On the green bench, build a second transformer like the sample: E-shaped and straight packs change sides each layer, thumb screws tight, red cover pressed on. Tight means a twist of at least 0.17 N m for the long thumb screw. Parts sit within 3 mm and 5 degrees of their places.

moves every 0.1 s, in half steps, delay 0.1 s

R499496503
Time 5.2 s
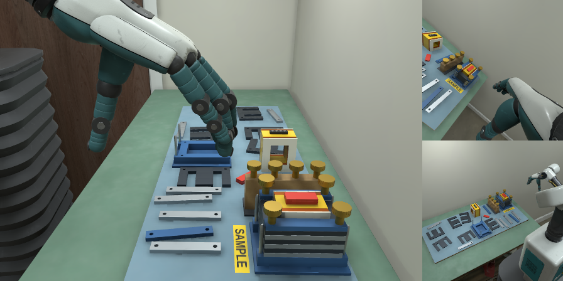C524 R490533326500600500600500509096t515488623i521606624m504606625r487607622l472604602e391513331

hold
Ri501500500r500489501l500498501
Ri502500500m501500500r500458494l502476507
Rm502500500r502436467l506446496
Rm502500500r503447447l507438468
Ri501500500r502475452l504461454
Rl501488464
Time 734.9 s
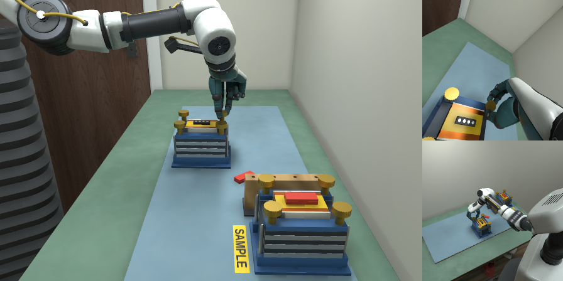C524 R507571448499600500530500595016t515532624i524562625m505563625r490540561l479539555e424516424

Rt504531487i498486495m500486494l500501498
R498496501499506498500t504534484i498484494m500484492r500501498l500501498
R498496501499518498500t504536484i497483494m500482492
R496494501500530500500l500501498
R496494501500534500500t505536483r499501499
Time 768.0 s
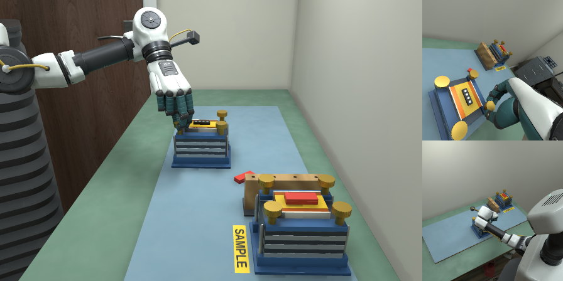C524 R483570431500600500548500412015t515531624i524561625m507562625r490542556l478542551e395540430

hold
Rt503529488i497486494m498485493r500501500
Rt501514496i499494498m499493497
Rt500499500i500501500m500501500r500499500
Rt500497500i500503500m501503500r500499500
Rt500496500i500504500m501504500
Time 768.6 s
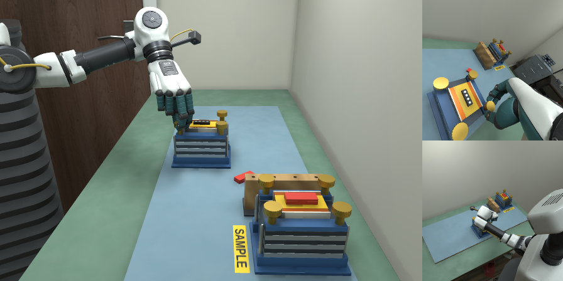C524 R483570431500600500547500412018t515529624i525562625m507563626r490542556l478542551e395540430

Rt500494500i500507500m500507500r500499502l500499501
Ri499506500r500499506l501498505
Rt500498500i499504500m499503500r500499505l500499504
Rl500499503
Rr500500502l500500502
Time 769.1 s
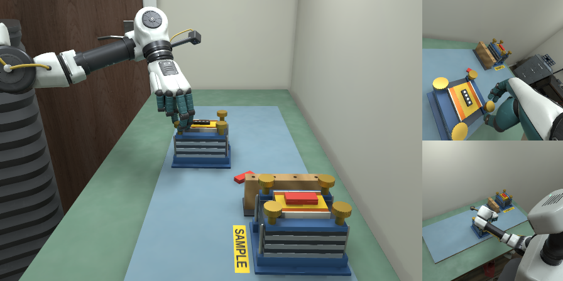C524 R483570430500600500547500412031t515524624i524570625m507570626r490540561l478540555e395540430

Rr500500502
Rr500500502
Rr500500502l500500502
Rr500500502
R498498501500486500500r500500502
R498498501500448500500r500500502l501500501
R497498499500410500500
R497496499500388500500
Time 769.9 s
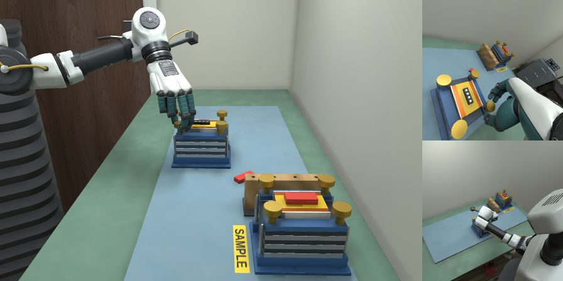C524 R483570431499600500558501419030t515524624i524570625m507570626r490540565l478540558e393540427

R497494499499384498500l500499501
R499494503501382497500
R497496503502384499500
R498496505503390501500
R499494503502396499500
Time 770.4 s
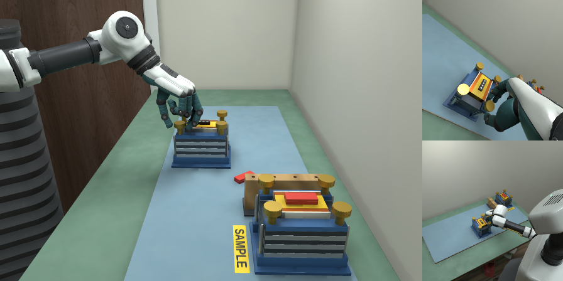C524 R483571430499600499600501501030t515524624i524570625m506570626r490540566l478539559e386530395

R501494504502406499500
R501496502502414499500
R501496502503418501500
R500494500502420499500
R501494502502418499500
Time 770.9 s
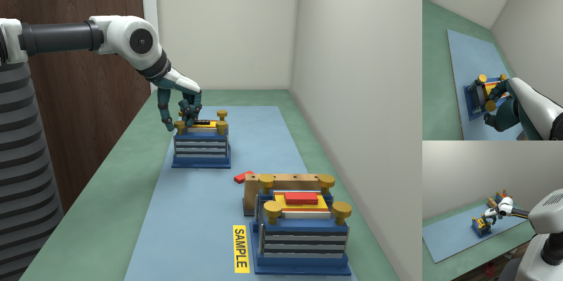C524 R483571430499600499569501572030t515524624i524570625m506570626r490540566l478539559e394513381

R501494502502426499500
R499494504503452501500
hold
hold
Rt500508500i500492500m500491500
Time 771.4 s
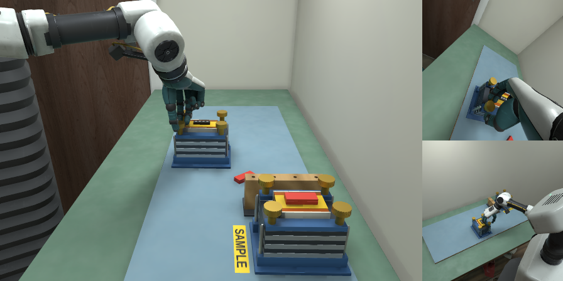C524 R483570430500600500528500596030t515524624i524570625m506570626r490540566l478539559e402513387

Rt500511500i500488500m500488500
Rt500511500i500489500m500492500
Rt501500500i500499500m500497499
Rt502514495i499494497m499492495r500500498l501501499
Rt503526490i498488495m499486493r500500497l501500497
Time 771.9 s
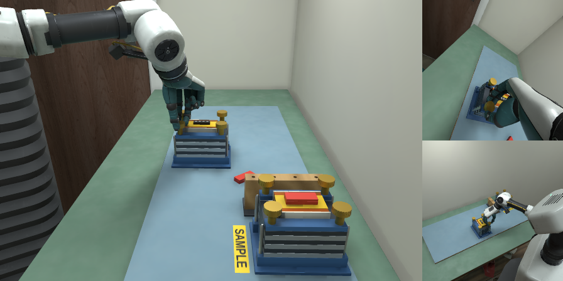C524 R483570431500600500528500596019t515529625i524562626m507563627r490540566l478539559e402513387

Rt503528489i498486495m499485493
Rt502523492i498488496m500487495r500500497l501500497
Rr500500497l501500497
hold
Rr500500497l500500498
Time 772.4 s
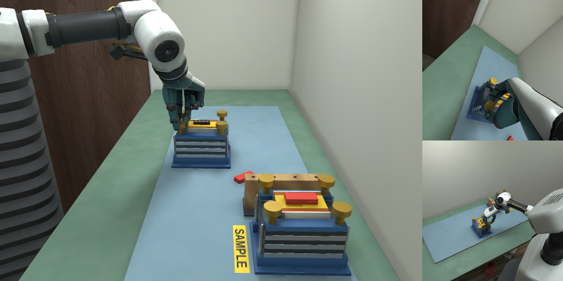C524 R483570430500600500528500596016t515531624i525562625m507562626r490540562l479539556e402513387

hold
R498498501498520501500r500501497l500501498
R498498501498550501500
R498498501499570498500t502524491r500501498l500501498
R498498501499576498500t503527489i497487495m498485493r500501498
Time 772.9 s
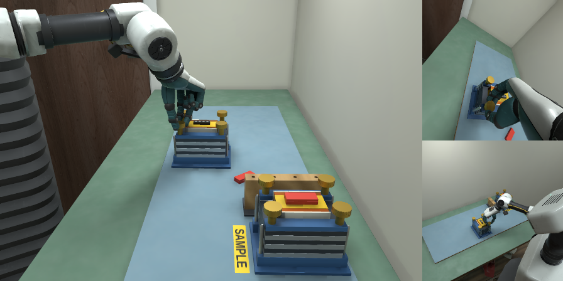C524 R483570430499600499553501585016t514531624i525562625m507563626r490541558l479540552e398512382

R498498501499576498500t505530487i497485494m498483492l500501499
R499498503500578500500t506531486i496484494m498482491r499501499
R501496502500578500500t506528488i497486495m499484492r499501499l500501499
R500496500500578500500t506525491i497488496m499485494
R500496500499578498500t506523491i498489496m500487494r500502499
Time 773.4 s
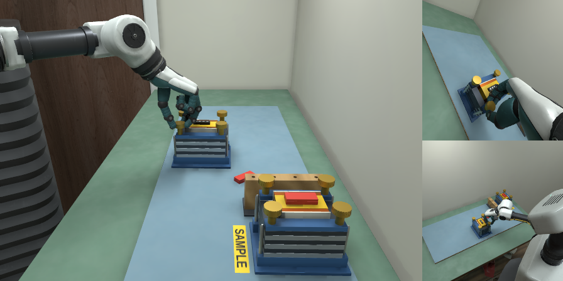C524 R483570431499600500591501541015t513532624i524561625m506563626r490542556l478541551e390518383

R500496500497578499500t506526489i497487495m499485493
R499498503500482500500t507527489m499484493
hold
hold
R498496501i497486495m500486494
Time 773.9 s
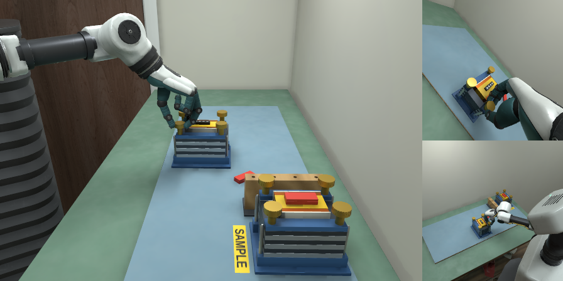C524 R483570430499600501596500530015t516531624i524562625m506561625r490543556l478542550e388523387

hold
R497496503500504500500t504531487i497483494m499484493
R497496503500516500500
R499496503500526500500t502524491i498487495m499488494
R499496503500532500500t503523492i498487496
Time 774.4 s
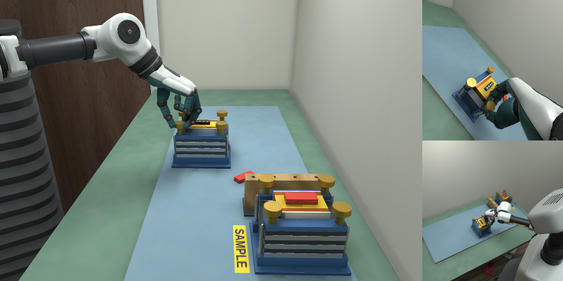C524 R483570431499600501598500522015t514531624i524562625m505562626r490543556l478542550e387524388

R498496501500534500500t505526490i497486495m501486494
R498496501498534501500t506530487i497485494m500484492
R498498501498534501500t508531486i497484494m500482492
R498498501498534501500
R498496501500532500500m499482491
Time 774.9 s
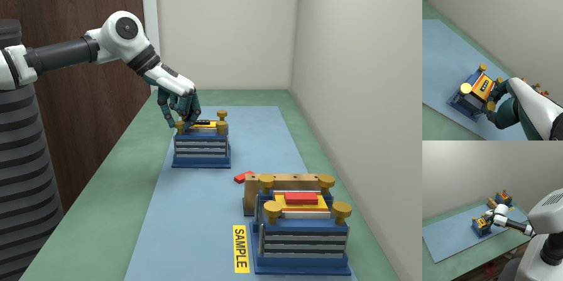C524 R483570431499600501600501496015t511532623i525560625m507563626r490543556l478542550e386530395

R498496501500524500500t510531486
R498496501500518500500
R498496501500514500500
R498496501498512501500t512531486m497481491
R498496501498510501500
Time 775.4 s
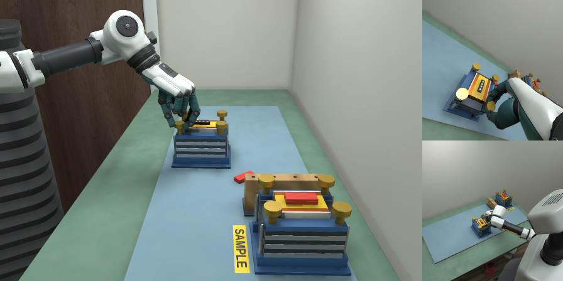C524 R483570431500600501598500479015t511532623i525560625m508563626r490543556l478542550e386534402

R498496501500512500500
R497496499500512500500t513532486
R497496499500512500500
R498496501500512500500
R498496501500514500500
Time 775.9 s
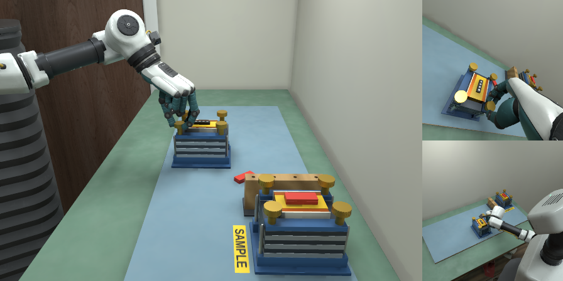C524 R483570431500600501596500471015t512532624i525560625m506563626r490543556l478542550e386536405

R498496501498512501500
R498496501498512501500t514532486i496484494
R498496501500512500500
R497496499500514500500
R498496501500498500500
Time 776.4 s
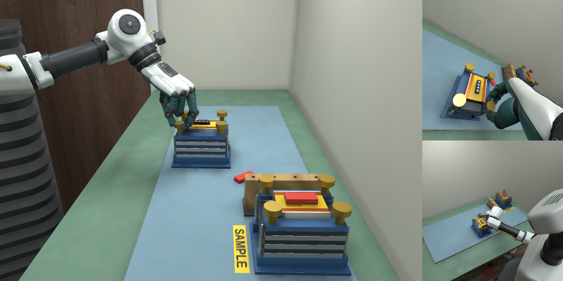C524 R483570431500600501592500461015t513532624i525560625m506563626r490543556l478542550e387537409

hold
hold
hold
hold
R499496503500514500500t512532485i496483492
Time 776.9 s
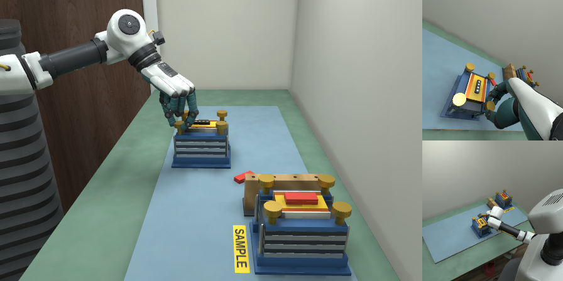C524 R483570431500600501593500464015t514531624i525561625m506562626r490543556l478542550e386537408

R499496503500528500500
R499496503500536500500
R499496503498536501500
R497496503498536501500
R499496503500536500500
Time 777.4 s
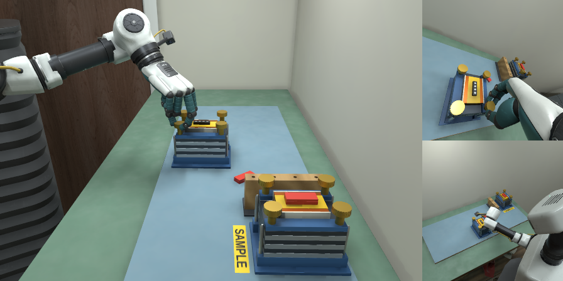C524 R483570431500600501583500444015t514531624i525561625m506562626r490543556l478542550e388539415

R498496501500536500500
R496496501500534500500t514532485
R496496501500526500500
R498496501500488500500
hold
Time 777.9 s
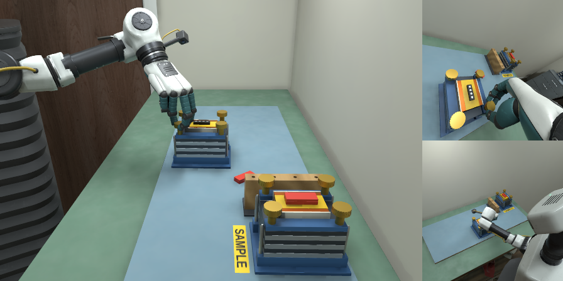C524 R483570431500600501567500426015t513532624i525560625m506563626r490543556l478542550e391540424

hold
hold
hold
R499496503500514500500
R499496503500526500500
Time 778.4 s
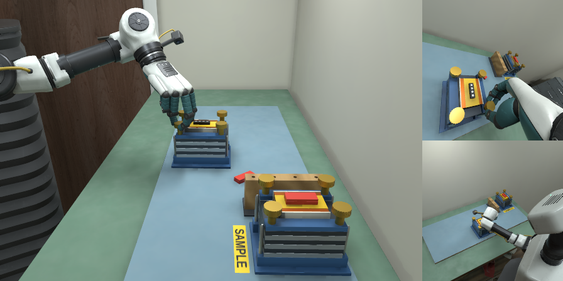C524 R483570431500600501573500432015t515531624i525561625m506562626r490543556l478542550e390540421

R499496503500534500500
R499496503500496500500
hold
R498496501t514533484i495482493
hold
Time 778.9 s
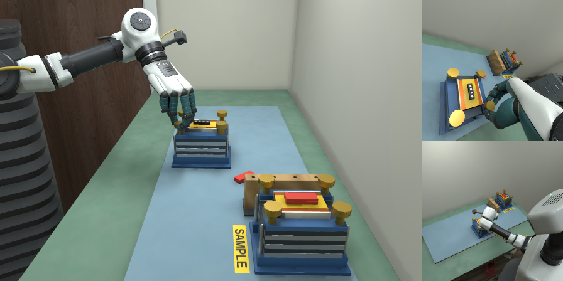C524 R483570431500600501570501429015t516531624i525561625m506562625r490543556l478542550e391540422

hold
Rt511526490i497485495m499486494
Rt504511497i499494498m500494498
Rt500499500i501501500m500501500
Rt500497500i501503500m501503500
Rt501496500i500505500m500505500
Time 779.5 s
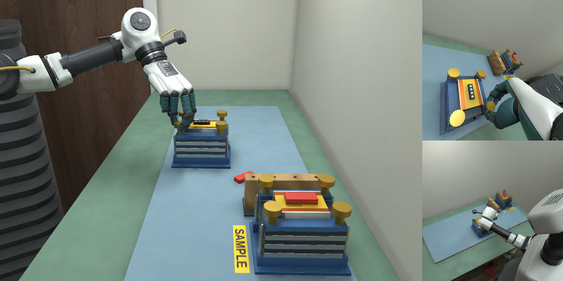C524 R483570431500600501570501429017t515530624i524562625m506563626r490543556l478542550e391540422

Rt501494500i500508500m500507499r500499502l500499501
Rr500498506l500498505
Rt500497500i500502500m500502499r500498504l500498504
Rr500498507l501499506
Rt500501500m500499500
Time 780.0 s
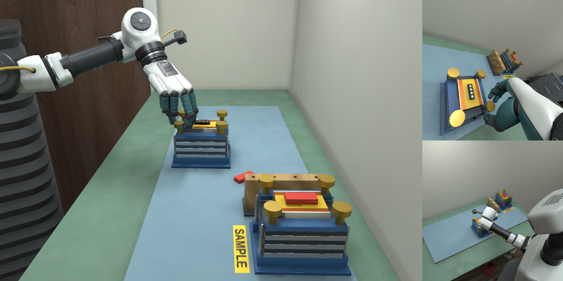C524 R483570431500600501570501428031t515524624i524571625m506570625r490542560l478540554e391540422

Rr500499505l501500504
Rr500500502
hold
Rr500500501l500500501
Rt500499501i500502501
Rt500492502i499510502m500492495
Rt499480502i496523502m499479480
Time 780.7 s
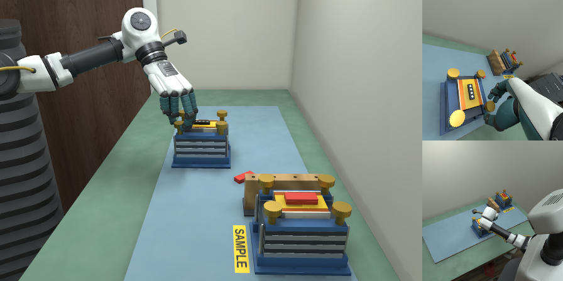C524 R483570431500600501570501428032t515523625i524572626m506568624r490540566l479539560e391540422

Rt500470499i494530499m500476463
Rt500471497i493526496m500481457
Rm502485467
Ri497506498m501499486
Rm500500494
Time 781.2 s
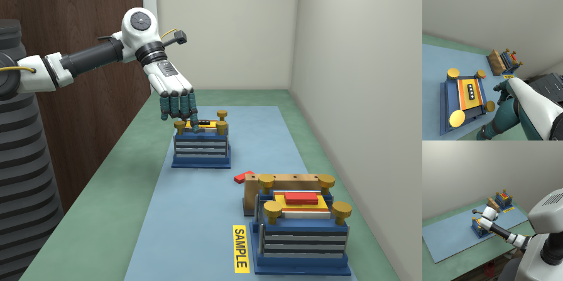C524 R483570431500600501570501428068t515489623i516602625m506543580r490540566l479539560e391540422

hold
R499492498500498500500t500510501i499489501
R497478497500494500500t500511501m500500499
R495470491500484500500t500514500i500486499
R494470483500468500500t500511496i500487490
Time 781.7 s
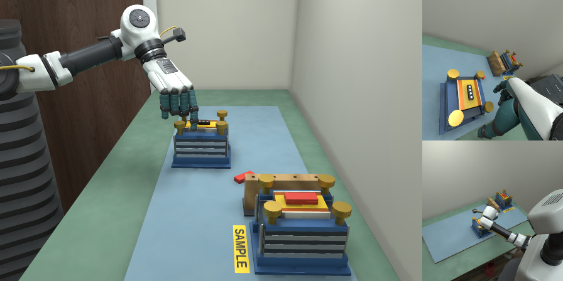C524 R483568430500600501572501430056t515498624i515594625m506544574r490540566l479539560e391540421

R493474475500452500500t500512490i501486484
R493474469499442498500t500512484i501489485
R493472469499440498500t500509486i501491491
R493474475500448500500t501511491i501491497
R493482486501462502500t500504498i500499499
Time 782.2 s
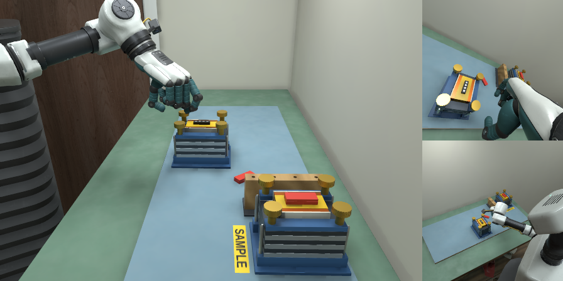C524 R482562423500600500594500466029t516515608i516575608m506544574r490540566l479539560e388530396

R496490495t501508498i501495498m500500498r500500498l500500498
R499494503500494500500t500503499i500497500m500499500r500500499l501500500
Rt501503499r499500500
Ri500499501m500500501r500500501l500500501
Ri500498500
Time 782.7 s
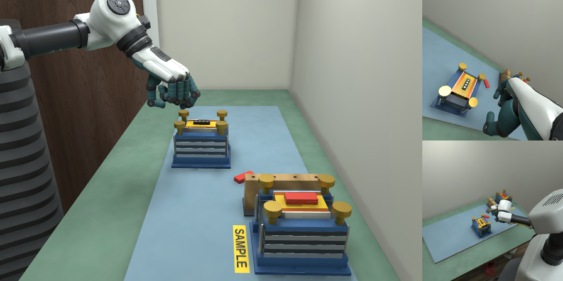C524 R481561422500600500598500478018t517523606i517569608m506543574r490540566l479539559e388520384

Rt500507498i501492497m500501498r500500498l500500498
R500498500t500501500i500498500m501500500r500501500l501500500
R501500502i500502501m500500501r500500501
Rt500498501r500500501l500500501
hold
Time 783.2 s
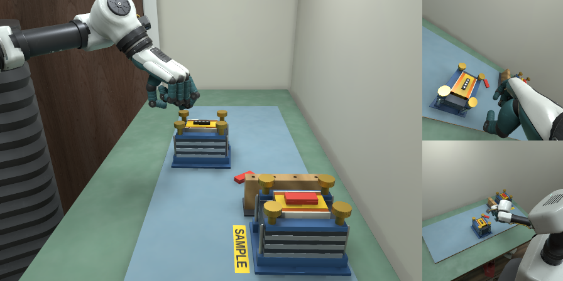C524 R481561422500600500598500478015t517525606i517567608m506543574r490540566l479539559e388520384

R501496502
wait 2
B499499502
B497496506
B494492510
B492488514
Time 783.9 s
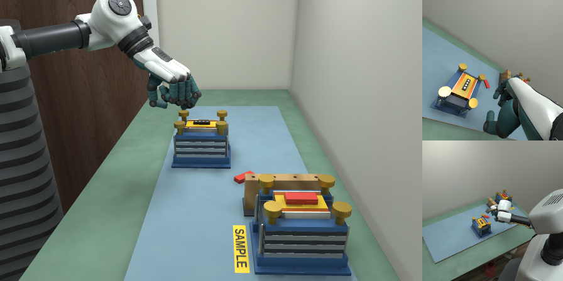C524 R482561422500600500598500479016t517525606i517569608m506544575r490540566l479539559e389520384

B490484519
B488481524
B486479527
B484476530
B482473534
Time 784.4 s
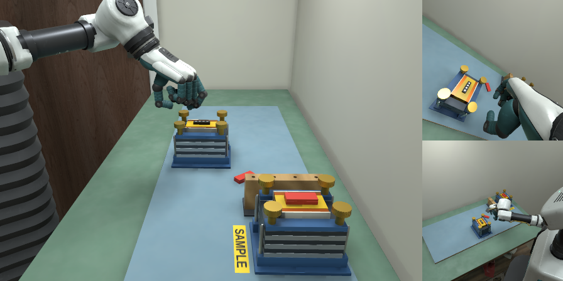C524 R485561422500600500599500486016t517525606i517569608m506544575r490540566l479539559e395520377

B481471537
B480469539
B479467542
B478466543
B477465544
